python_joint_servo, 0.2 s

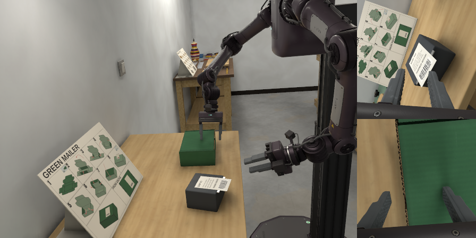R joints 55 23 -95 82 -50 -22 46, 419 2 87, 6 26 -96, 100 2 7, 75. L joints -31 69 -64 93 70 12 -9, 259 380 144, 92 -17 -35, -38 -25 -89, 33. Torso joints 930. Base. Camera 300 1274 639, 19 -92 -33, -98 -16 -11
right.servo_j([0.959, 0.402, -1.655, 1.432, -0.873, -0.382, 0.795])
right.gripper.move(0.075)
left.servo_j([-0.540, 1.213, -1.121, 1.632, 1.220, 0.202, -0.160])
left.gripper.move(0.033)
torso.move(0.930)
base.move(0.000, 0.000, 0.000)

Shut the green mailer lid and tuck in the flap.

right.servo_j([0.955, 0.397, -1.658, 1.420, -0.866, -0.378, 0.788])
left.servo_j([-0.508, 1.222, -1.119, 1.564, 1.173, 0.213, -0.238])
